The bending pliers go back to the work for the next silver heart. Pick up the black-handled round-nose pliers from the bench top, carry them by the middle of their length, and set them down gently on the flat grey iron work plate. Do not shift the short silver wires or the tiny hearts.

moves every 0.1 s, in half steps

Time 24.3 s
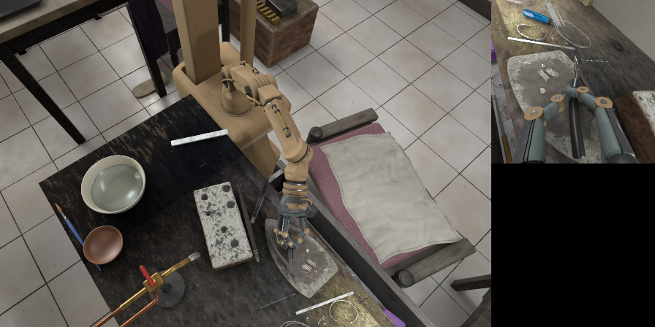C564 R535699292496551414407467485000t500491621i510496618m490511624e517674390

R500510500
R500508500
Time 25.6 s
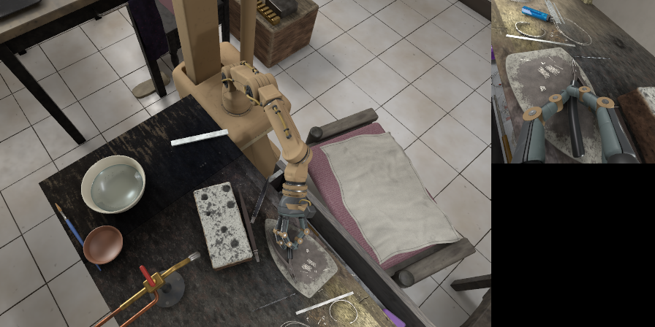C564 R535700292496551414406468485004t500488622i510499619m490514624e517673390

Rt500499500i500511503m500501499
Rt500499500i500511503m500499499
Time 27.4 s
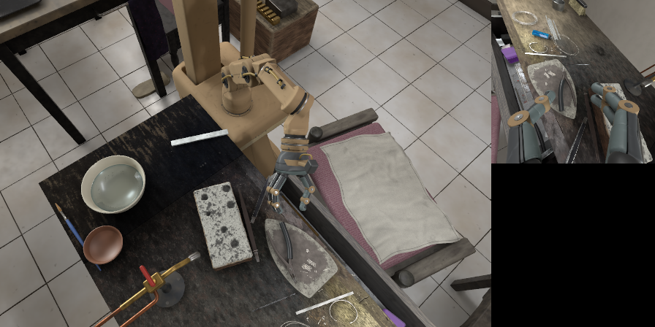C564 R531672308497555417406470483050t500468622i510532623m490532623e514664398

R498500499
hold
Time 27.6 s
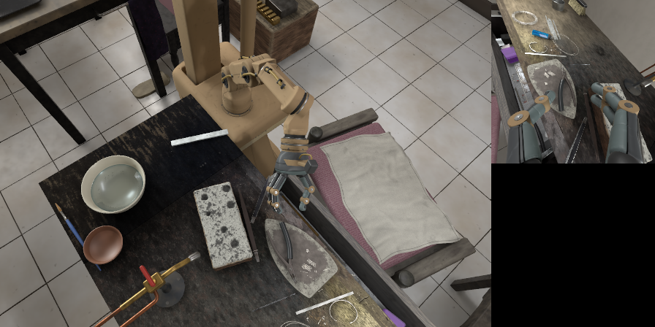C564 R531672308497556417406470483050t500468622i510532623m490532623e514664398

hold
hold
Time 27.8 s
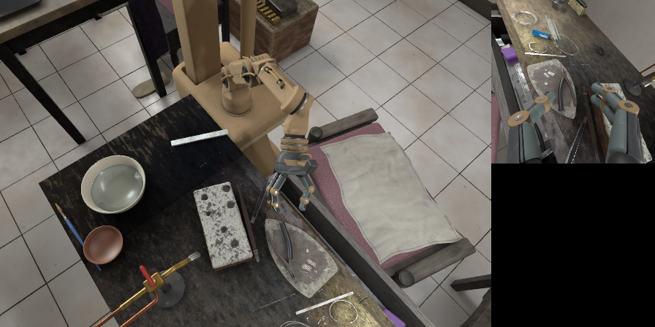C564 R531672308497556417406470483050t500468622i510532623m490532623e514664398

hold
hold
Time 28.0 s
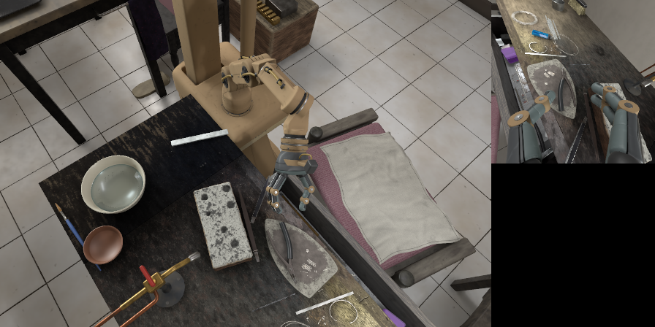C564 R531672308497556417406470483050t500468622i510532623m490532623e514664398

done
